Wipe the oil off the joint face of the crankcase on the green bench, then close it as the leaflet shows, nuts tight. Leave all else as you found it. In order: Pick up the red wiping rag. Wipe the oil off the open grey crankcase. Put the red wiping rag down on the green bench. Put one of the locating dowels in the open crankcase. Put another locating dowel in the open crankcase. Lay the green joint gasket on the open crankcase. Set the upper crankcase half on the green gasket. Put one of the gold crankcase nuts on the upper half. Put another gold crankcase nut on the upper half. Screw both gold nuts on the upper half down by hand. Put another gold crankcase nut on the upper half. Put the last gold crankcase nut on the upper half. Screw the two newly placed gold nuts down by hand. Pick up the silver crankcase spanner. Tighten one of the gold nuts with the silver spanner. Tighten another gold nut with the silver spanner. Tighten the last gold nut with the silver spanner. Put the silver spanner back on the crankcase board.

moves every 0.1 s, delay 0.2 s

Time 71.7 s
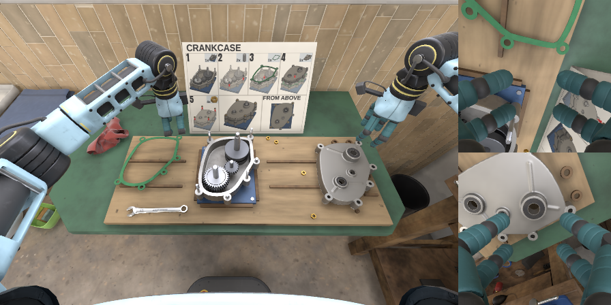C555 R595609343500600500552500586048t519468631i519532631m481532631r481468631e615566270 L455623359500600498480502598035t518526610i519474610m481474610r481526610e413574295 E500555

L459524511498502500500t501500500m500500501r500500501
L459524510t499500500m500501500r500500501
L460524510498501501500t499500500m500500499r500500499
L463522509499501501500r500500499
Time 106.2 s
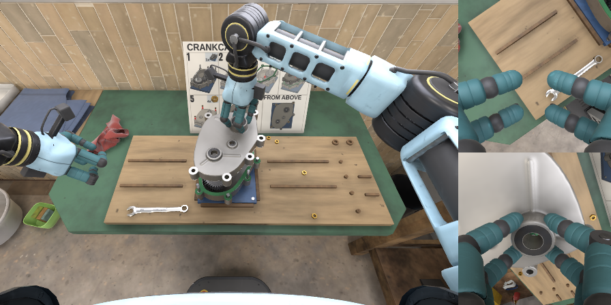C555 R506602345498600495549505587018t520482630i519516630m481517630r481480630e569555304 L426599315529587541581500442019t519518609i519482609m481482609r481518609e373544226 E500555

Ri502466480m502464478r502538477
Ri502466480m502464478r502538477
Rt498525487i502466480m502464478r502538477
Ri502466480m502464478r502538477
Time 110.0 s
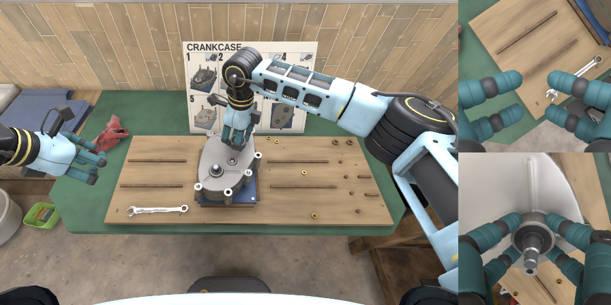C555 R506618344499600495546505588019t520481629i519516629m481520630r481480630e569563303 L426599315529587541581500442019t519518609i519482609m481482609r481518609e373544226 E500555

Rt499493501i500509501m500507500
Rt499494501i500508501r500495500
Rm500504500r500497500
hold
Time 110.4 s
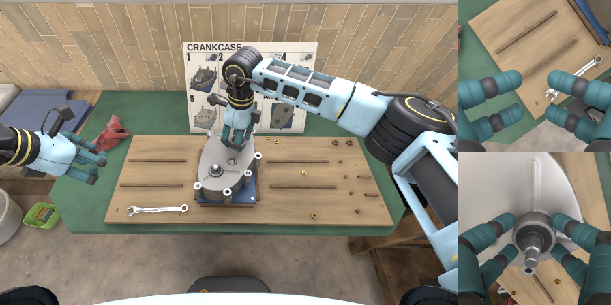C555 R506618344499600494546506589037t519473630i519526630m481527630r481473631e569563303 L426599315529587541581500442019t519518609i519482609m481482609r481518609e373544226 E500555

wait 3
R501500499t500498500i500502500m500502500r500498500
hold
R501497499
R501491499
R501481499
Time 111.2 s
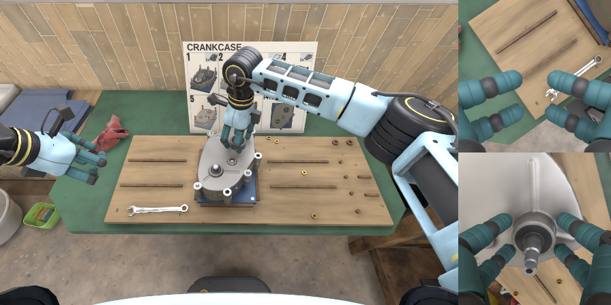C555 R506618344499600494547506588043t519470631i519529631m481530630r481470631e569563303 L426599315529587541581500442019t519518609i519482609m481482609r481518609e373544226 E500555

R501469499
R504463497
R510465494
R520473488
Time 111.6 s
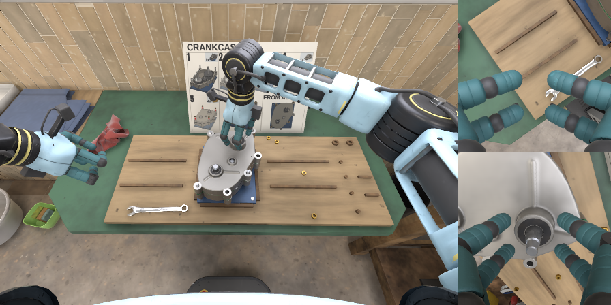C555 R506612344498600494547506588044t519470631i519530631m481530630r481470631e570559304 L426599315529587541581500442019t519518609i519482609m481482609r481518609e373544226 E500555

R532484482
R543492476
R552497471
R554498469
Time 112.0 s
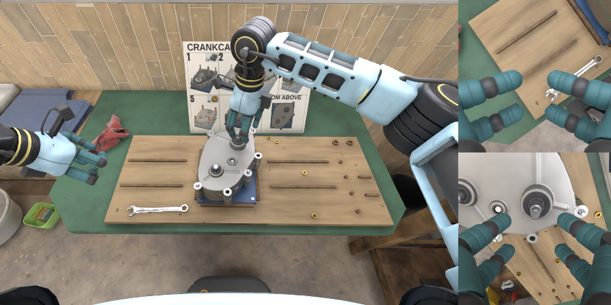C555 R513603340498600495547505588044t519470631i519530631m481530630r481470631e581557301 L426599315529586541581500442019t519518609i519482609m481482609r481518609e373544226 E500555

R553498470
R545499474
R533500480
R521500487
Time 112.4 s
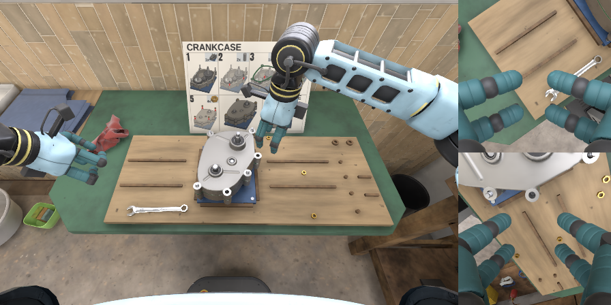C555 R530602331498600496547505588044t519470631i519530631m481530630r481470631e597557293 L426598315529586541581500442019t519518609i519482609m481482609r481518609e372544226 E500555

hold
hold
hold
hold
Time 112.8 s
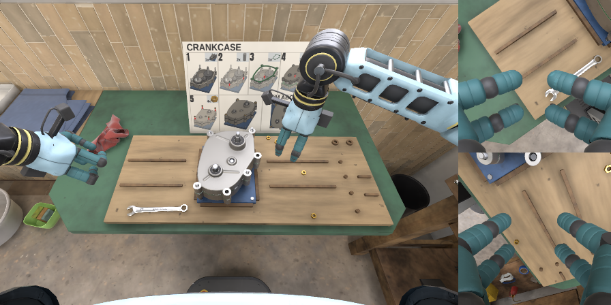C555 R537602327498600495547506588044t519470631i519530631m481530630r481470631e602557289 L426599315529587541581500442019t519518609i519482609m481482609r481518609e372544226 E500555

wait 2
Rt500496502i500505502m500505502r500496502
Rt500485503i500516503m500516503r500484503
Rt500476502i500528502m500528502r500473502
Rt500470499i500531499m500530499r500469499
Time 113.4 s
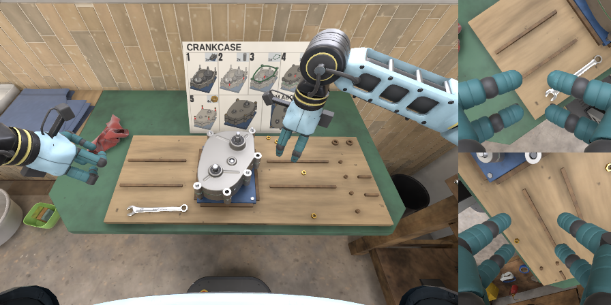C555 R537602327499600494547506588048t519468632i519532632m481532631r481468631e602557289 L426599315529587541581500442019t519518609i519482609m481482609r481518609e372544226 E500555

Ri500524498m500524498r500476498
Rt500487497
Ri500506498
Rt500498499m500502499r500498499
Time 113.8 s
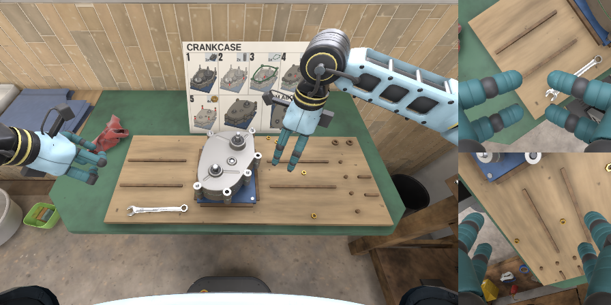C555 R537602327499600494547506588110t519437632i519563632m481563632r481437632e602557289 L426599315529587541581500442019t519518609i519482609m481482609r481518609e373544226 E500555

Rt500504500i500496499m500495499r500504499
R502502503t500513501i500488500m500488500r500512500
R503505509501501500500t500513500i500488500
R505509516501502500500t500511500i500488500m500489500r500511500
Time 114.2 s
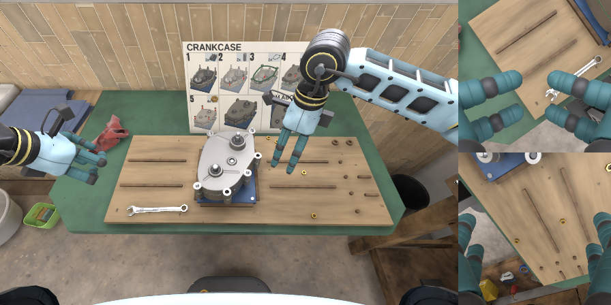C555 R537602327499600494547506588107t519439631i519562631m481562631r481438631e602557289 L426599315529587541581500442019t519518609i519482609m481482609r481518609e373544226 E500555

R506512521501503500500t500510500i500489500m500489500r500510500
R506514523501503500500t500511494i500489497m500489499r500510499
R506514524502503500500t500511490i500489492m500489494r500510495
R506514524502503499500t500516483i500487486m500489487r500511489
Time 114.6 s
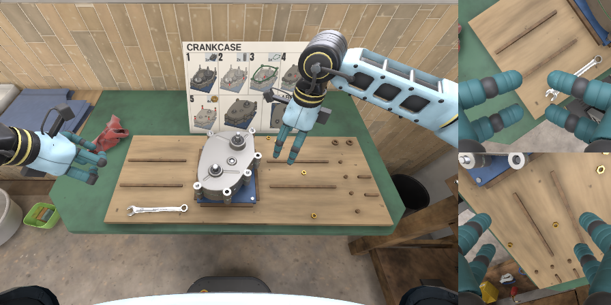C555 R539606334498600495550505587078t519454631i519548631m481548631r481451631e600558290 L426599315529587541581500442019t519518609i519482609m481482609r481518609e373544226 E500555

R507514524502503499500t500514484i500484483m500484482r500517482
R507514525502503499500t500512488i500486486m500486485r500515484
R507514525503503500500t500509493i500490490m500489489r500512488
R507514525503503500500t500509497i500491494m500491493r500509492
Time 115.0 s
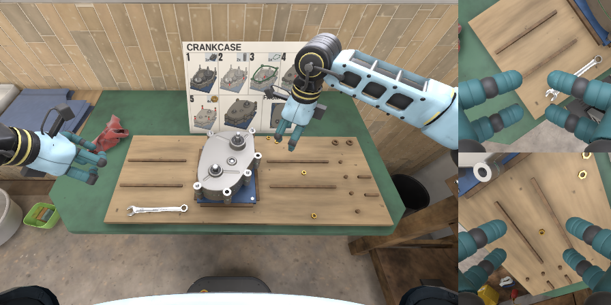C555 R541612344499600496553504585040t519473611i519529614m481530615r481470615e597560292 L426599315529587541581500442019t519518609i519482609m481482609r481518609e373544226 E500555

R506514525503503500500t500504499i500492497m500492496r500508496
R506518525502503500500t500505499i500492498m500491497r500509497
R506524525502503499500t500504498i500496498m500496498r500504498
R506532524502503499500t500503499i500497499m500496499r500504499
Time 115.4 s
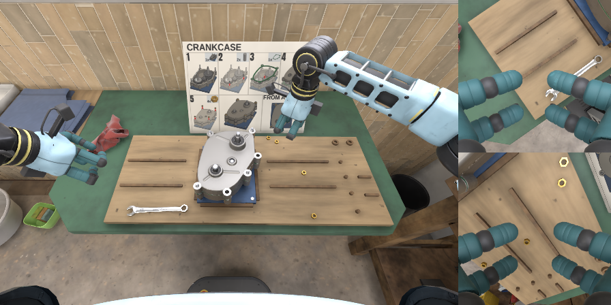C555 R543616352499600498556502583026t519479609i519521610m481522610r481478610e593561295 L426599315529587541581500442019t519518609i519482609m481482609r481518609e372544226 E500555

R506537522502503499500t500504498i500493496m500493496r500507496
R505538516502502500500t500500501i500499500m500498500r500502500
R503535509m500500501
R502532504
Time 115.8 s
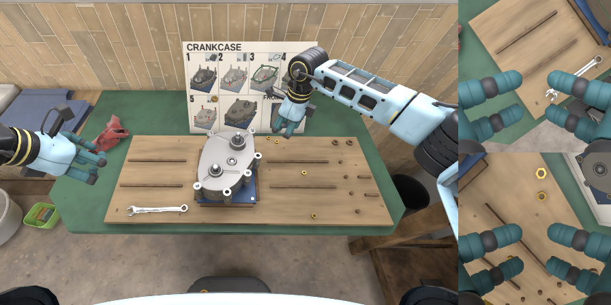C555 R544628359500600498559501581016t519483608i519516607m481516607r481484607e587565297 L426599315529587541581500442019t519518609i519482609m481482609r481518609e373544226 E500555

R501530500
R501526499
R500522498
R500513499
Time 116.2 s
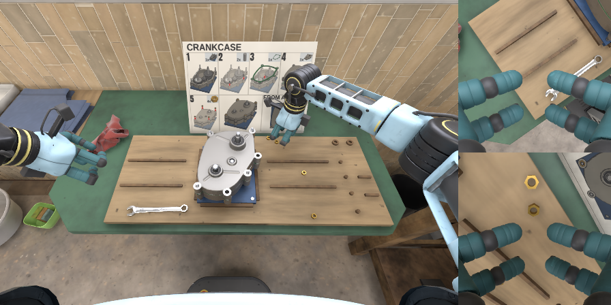C555 R545639360500600499559501581020t519482609i519518609m481518609r481483609e585569297 L426599315529587541581500442019t519518609i519482609m481482609r481518609e373544226 E500555

hold
R501501499
hold
hold
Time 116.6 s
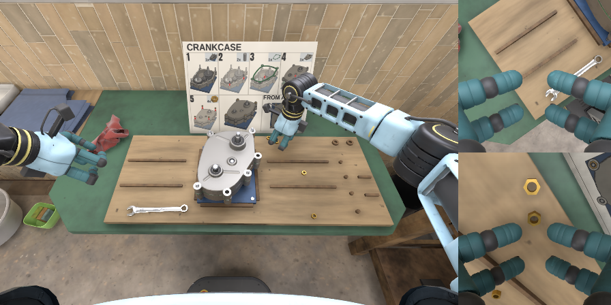C555 R545642360500600500559500581020t519482609i519518609m481518609r481483609e584571297 L426599315529587541581500442019t519518609i519482609m481482609r481518609e373544226 E500555

R501503499501503500500
R500506498501506500500
R500509498501507500500
R500510498500507500500
R500510498
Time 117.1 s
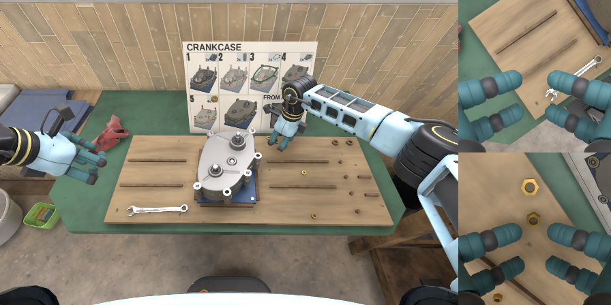C555 R545644360500600500563500578020t519482609i519518609m481518609r481483609e584572296 L426599315529587541581500442019t519518609i519482609m481482609r481518609e373544226 E500555

R500509498
hold
hold
hold
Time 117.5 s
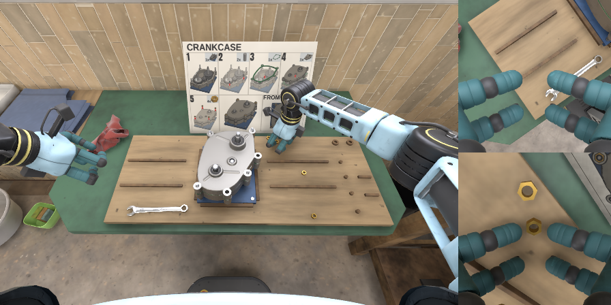C555 R544647360500600500566500575020t519482609i519518609m481518609r481483609e583573296 L426599315529587541581500442019t519518609i519482609m481482609r481518609e373544226 E500555

Rt500505500i500495500m500495500r500505500
hold
Rt500505500m500495500
Rt500505500i500495500m500495500r500505500
Rt500505500i500495500m500495500r500505500
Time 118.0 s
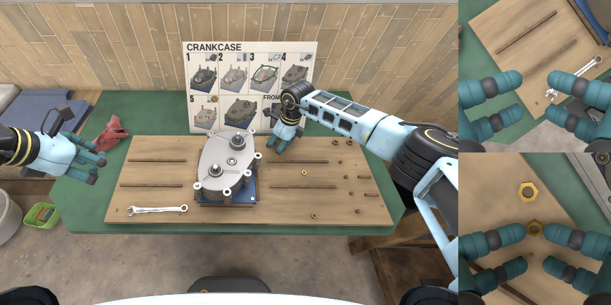C555 R544647360500600500566500575011t519487609i519514609m481514609r481487609e583573296 L426599315529587541581500442019t519518609i519482609m481482609r481518609e373544226 E500555

Rt500505500m500495500
Rt500499500i500501500m500495500r500505500
Rm500495500r500505500
Rt500500499i500500501m500497500r500503500
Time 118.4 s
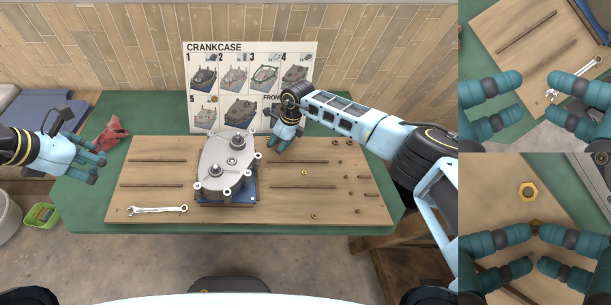C555 R544647360500600500566500575004t519491609i519511609m481508609r481492609e583573297 L426599315529586541581500442019t519518609i519482609m481482609r481518609e373544226 E500555

Rt500503499i500497499m500499498r500501499
Rt500505498i500495498m500497497r500502497
hold
R501499499i500495498
Ri500495497m500497497r500503498
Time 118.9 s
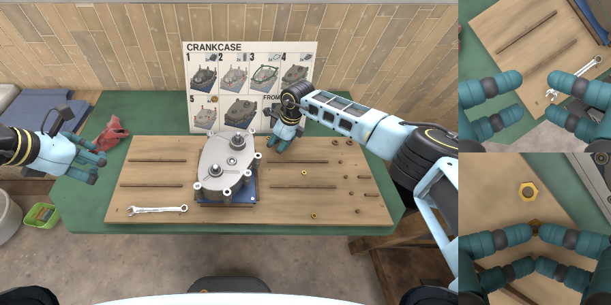C555 R544647360500600500566500575003t519491609i519511609m481506608r481494608e583573297 L426599315529587541581500442019t519518609i519482609m481482609r481518609e373544226 E500555

R501498499t500504498i500494497m500496497
R501496499t500505497i500493496r500504497
R501492499
R501481499
R501469499
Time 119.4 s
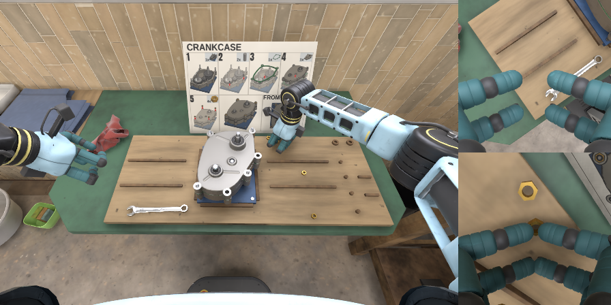C555 R544646360500600500566500575003t519492609i519511610m481506608r481494607e583573296 L426599315529587541581500442019t519518609i519482609m481482609r481518609e373544226 E500555

R501452499
R501440498
R501433498
R500433498i500492494m500496497
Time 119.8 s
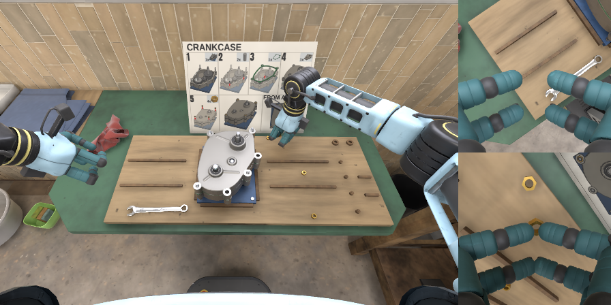C555 R544632360500600501566499575003t519492609i519511610m481506608r481494607e587567296 L426599315529587541581500442019t519518609i519482609m481482609r481518609e373544226 E500555

R499441497
R496453495499502500500
R487471488499504500500
R477485479500507500500
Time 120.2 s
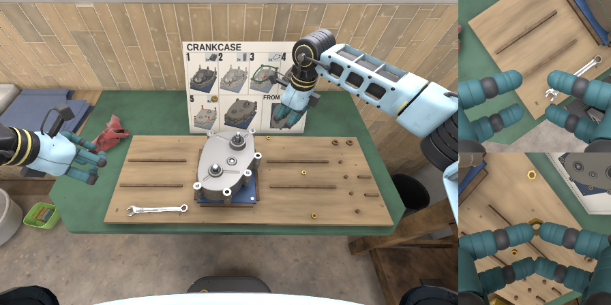C555 R544610359500600501567499575003t519492609i519511610m481506608r481494607e590559297 L426599315529587541581500442019t519518609i519482609m481482609r481518609e373544226 E500555

R464494467500510500500
R455498459500513500500
R449500454499514500500
R447500452499515500500
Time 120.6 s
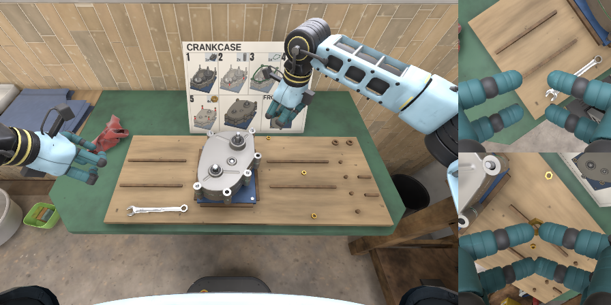C555 R533608351500600501574499568003t519492609i519511610m481506608r481494607e589559297 L426599315529587541581500442019t519518609i519482609m481482609r481518609e372544226 E500555

R446500452499515501500
R446500451499515501500t500503498i500492493
R446500451499515501500
R447500451499515500500
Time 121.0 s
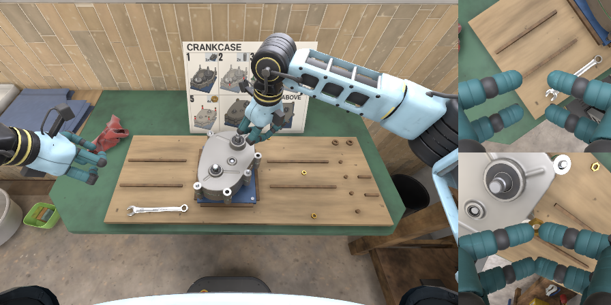C555 R515608335500600501584499554003t519492609i519511610m481506608r481494607e583561300 L426599315529587541581500442019t519518609i519482609m481482609r481518609e373544226 E500555

R447500452500515500500
R448500453500515501500
R449500454500515501500
R453501457499514501500
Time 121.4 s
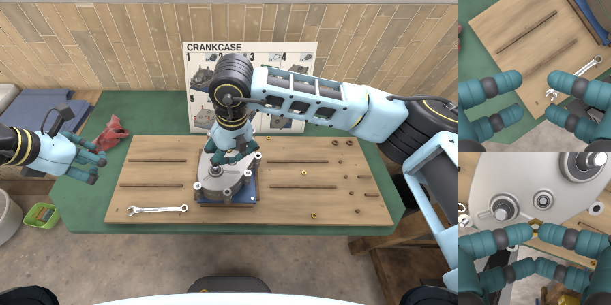C555 R496608319501600501593499538003t519491609i519510608m481506608r481494607e570562303 L426599315529587541581500442019t519518609i519482609m481482609r481518609e373544226 E500555

R462503465499511501500
R473507474500508501500
R486515485t500505496i500494496
R495522493
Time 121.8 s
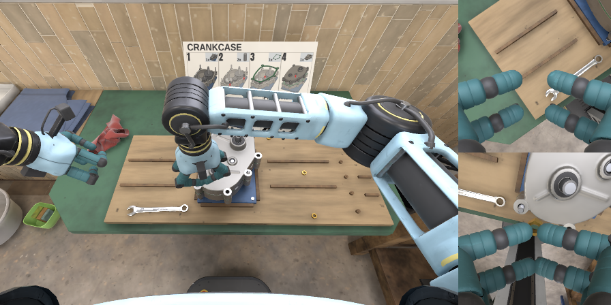C555 R482609306500600500597499524003t519491610i519510608m481506608r481494607e558564304 L427599315529587541581500442019t519518609i519482609m481482609r481518609e373544227 E500555

R500524498
R501520499
R501513499
hold
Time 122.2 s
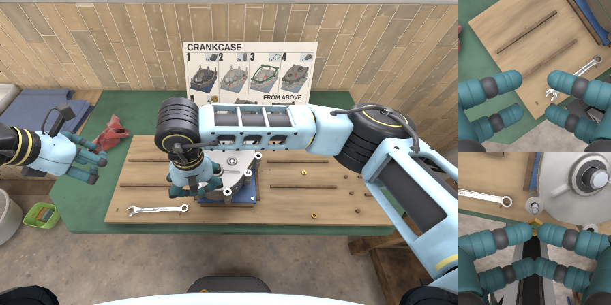C555 R480617305500600501597500522003t519491610i519510608m481506608r481494607e557567303 L427599315529587541581500442019t519518609i519482609m481482609r481518609e373544226 E500555

hold
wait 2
R501502501
R501505503i500494497
R501507503
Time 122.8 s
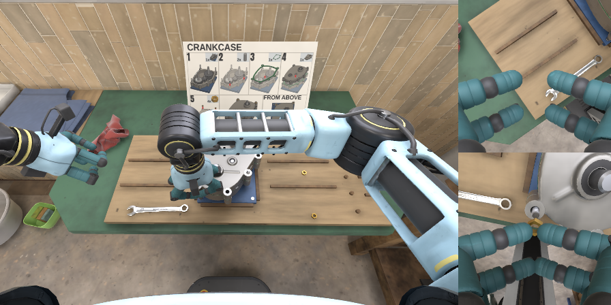C555 R480618305500600501597500523003t519491610i519510608m481506608r481494607e557568303 L427599315529587541581500442019t519518609i519482609m481482609r481518609e373544226 E500555

R501507502
R501506500
R501505500
R501505499
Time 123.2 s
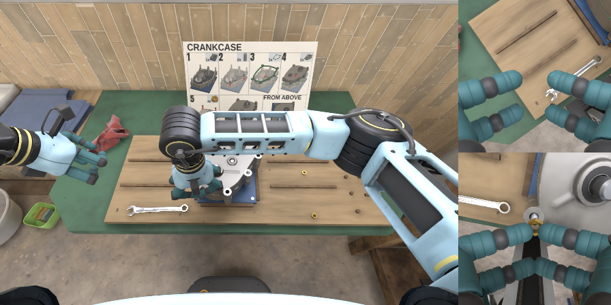C555 R480621306500600501597500523003t519491609i519511609m481506608r481494607e557569303 L427599315529587541581500442019t519518609i519482609m481482609r481518609e373544226 E500555

R501505499
hold
hold
hold
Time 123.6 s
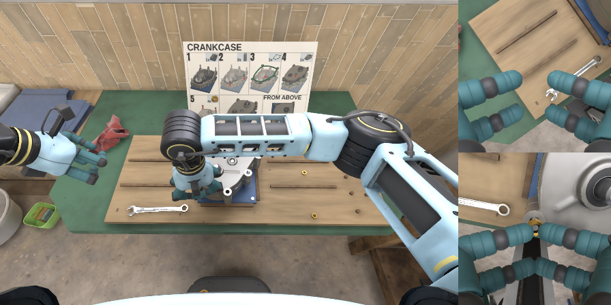C555 R480623306500600501597500523003t519491609i519510609m481506608r481494607e557569303 L427599315529587541581500442019t519518609i519482609m481482609r481518609e373544227 E500555

Rt500503499i500496498m500498499r500502499
Rt500501500i500501500m500499500r500499500
Rt500498500i500502500m500502500r500498500
Rt500495500i500505500m500504500r500496500
Rt500491500i500509500m500510500r500491500
Rt500492500i500506500r500491501
Rt500495500i500503500m500508501
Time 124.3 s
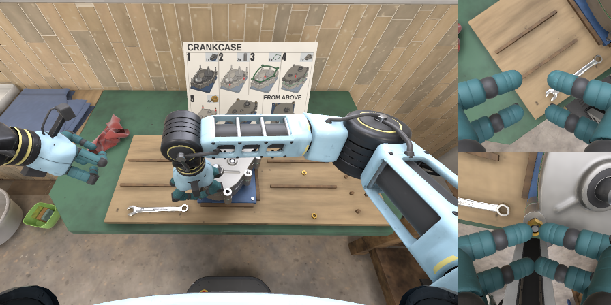C555 R480623306500600501597500523009t519488609i519513609m481508608r481491608e557569303 L427599315529587541581500442019t519518609i519482609m481482609r481518609e373544227 E500555

Rt500499500
R501496499
R501490499
R501480499
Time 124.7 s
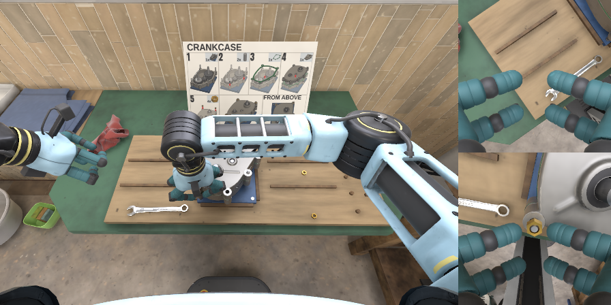C555 R480623306500600501597500523019t519482609i519518609m481517609r481483609e557569303 L427599315529587541581500442019t519518609i519482609m481482609r481518609e373544226 E500555

R501467499
R503461499t500499500r500499500
R507463499500499500500e502487503
R517476498499497500500e512494501
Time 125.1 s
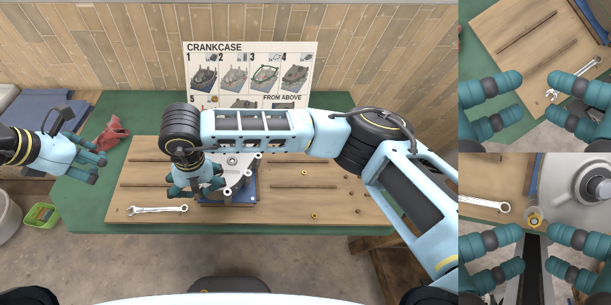C555 R480615306500600501597500523019t519483609i519518609m481517609r481483609e557565304 L427599315529587541581500442019t519518609i519482609m481482609r481518609e373544226 E500555

R530490497499495500500e525500499
R544502496500492499500e540505496
R556509496500490499500e552506492
R563512495500488499500
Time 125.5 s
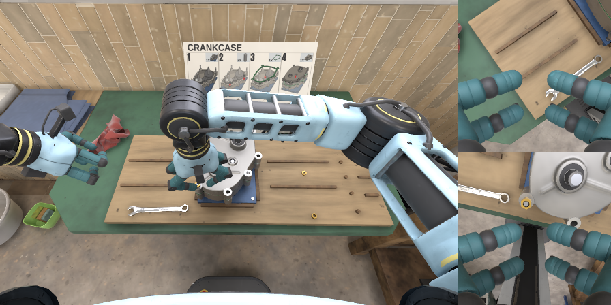C555 R487608306499600501597501526020t519482609i519518609m481517609r481482609e565565304 L427599315529586541581500442019t519518609i519482609m481482609r481518609e373544227 E500555

R566513494499488499500
R566513494499488499500
R566513494499488499500
R566513495499488499500
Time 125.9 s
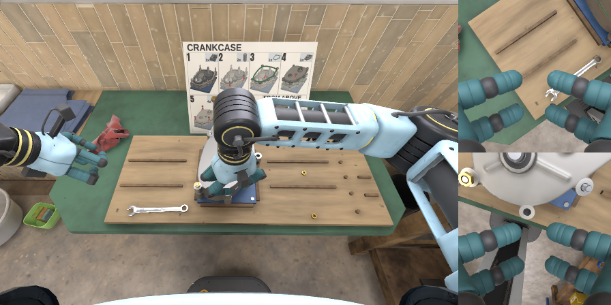C555 R507612304499600501592500539020t519482609i519518609m481517609r481482609e586566298 L426599315529586541581500442019t519518609i519482609m481482609r481518609e373544226 E500555

R567513495499487499500
R567513495499487500500
R567513494499487500500
R563516494499489499500
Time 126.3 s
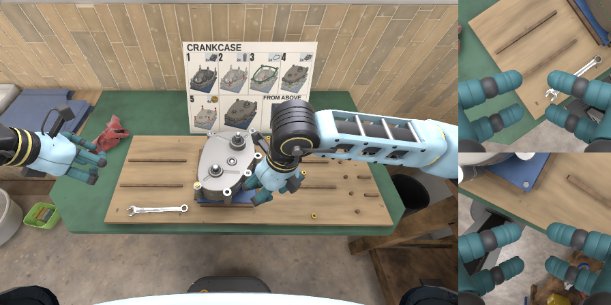C555 R529616303500600501585500552020t519482609i519518609m481517609r481482609e606565284 L426599315529586541581500442019t519518609i519482609m481482609r481518609e373544226 E500555

R556521495500490499500
R543528496500492499500
R528536497
R515541498500497499500
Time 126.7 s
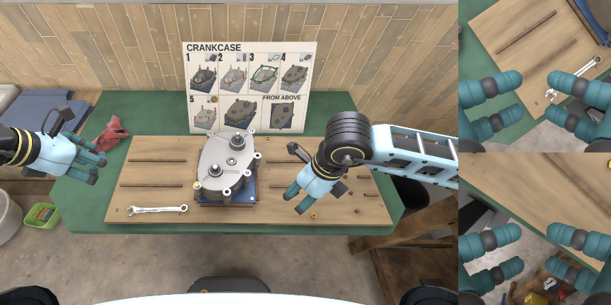C555 R550622302499600500578500563020t519482609i519518609m481517609r481482609e619561267 L426599315529586541581500442019t519518609i519482609m481482609r481518609e372544227 E500555

R507543499
R502538499
R501529499
R500519498
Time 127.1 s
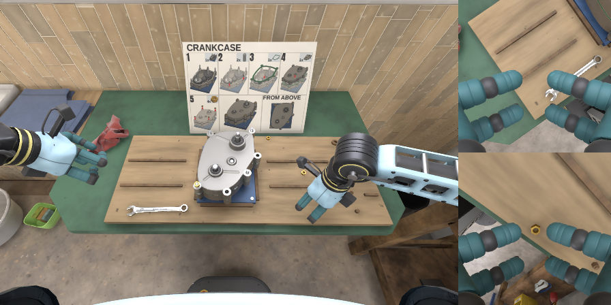C555 R555636301500600500575500566020t519482609i519518609m481517609r481482609e619565264 L426599315529587541581500442019t519518609i519482609m481482609r481518609e372544227 E500555

hold
hold
hold
hold
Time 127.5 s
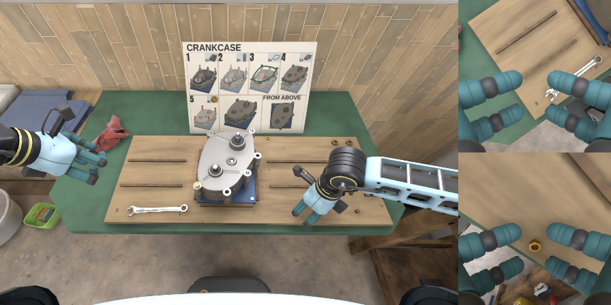C555 R555643301500600500575500566020t519482609i519518609m481517609r481482609e619567265 L426599315529587541581500442019t519518609i519482609m481482609r481518609e372544227 E500555

hold
hold
R499500500
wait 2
R500499500
hold
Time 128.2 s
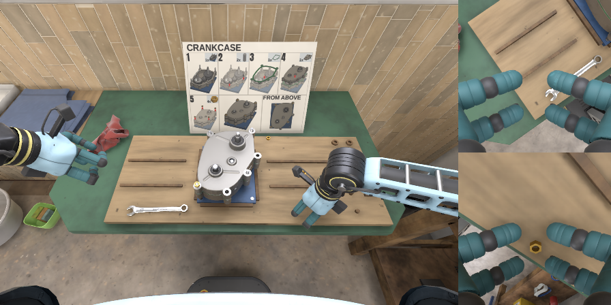C555 R555643301500600500575500566020t519482609i519518609m481517609r481482609e619567265 L426599315529587541581500442019t519518609i519482609m481482609r481518609e372544227 E500555

hold
R501504499 L506501498498498500500
R501507499 L514502497495494501500t500498499i500503499m500503499r500497499
R501511499 L528506495491488502500t500499500i500500501m500500501r500500501
R501511500500499500500 L541508493487483503500t500498499i500503499m500502499r500497499
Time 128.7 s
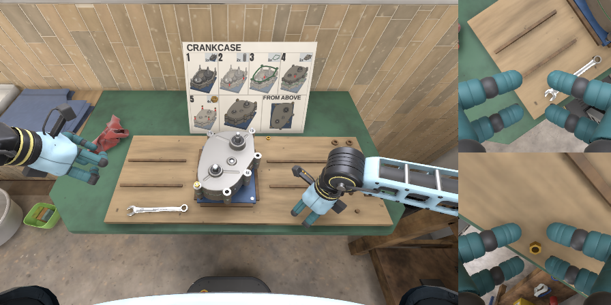C555 R555644302500600500575500566020t519482609i519518609m481517609r481482609e618567265 L428599315528587540583499444019t519518609i519482609m481482608r481518609e372545229 E500555

R500510500 L552510491484478503500t500500501i500500501m500500501r500500501
R500508499t500505500i500495500m500495500r500505500 L559511490482474504500
L563512489480472504500e529532599
R501502499t500505500i500495500m500495500 L565513489479471505500
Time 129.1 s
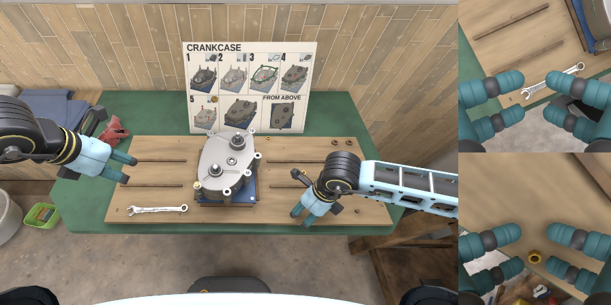C555 R555647302500600500575500567016t519484609i519516609m481516609r481484609e618569266 L446603312515595526595494469017t519517609i519484609m481483609r481516609e373552251 E500555

Rt500505500i500495500m500495500r500505500 L565513489479472505500
Rt500505500i500495500m500495500r500505500 L564513488480473505500
Rt500505500i500495500m500495500r500505500 L558513489482475504500
Rt500505500i500495500m500501500r500499500 L549513490484478503500
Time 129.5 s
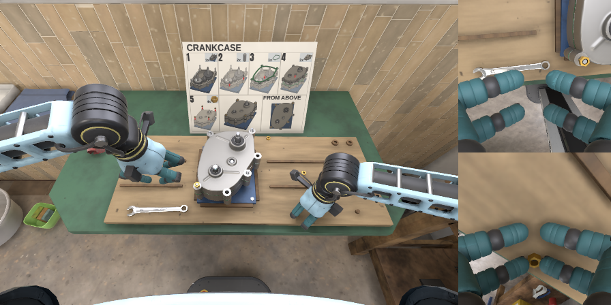C555 R555648301500600500575500567005t519489609i519511609m481511609r481488609e618569265 L465608308505600508600495499017t519517609i519483609m481483609r481516609e389562282 E500555

Rt500505500i500495500 L535518493489484501500
Rt500500499i500499499m500497498r500502499 L522523495493491500500
Rt500500498i500497497m500494497r500505498 L510523497497496500500
Rt500499499i500499498m500496499r500504499 L503520498
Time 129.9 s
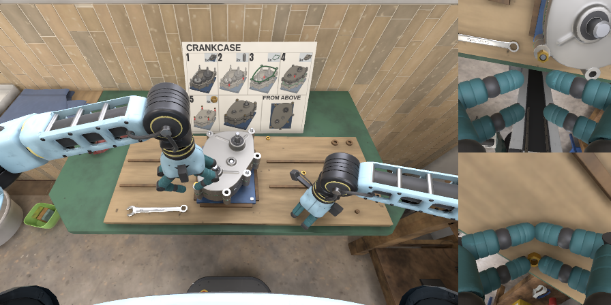C555 R555648301500600500575500567000t519493609i519507610m481511609r481489608e617569265 L479615306502600492598500521017t519517609i519483609m481483609r481517609e403568292 E500555

Rt500501499i500498498m500496499r500504499 L500512499
R500499499t500500499i500500499m500498499r500502499
Rt500500499
R500498499
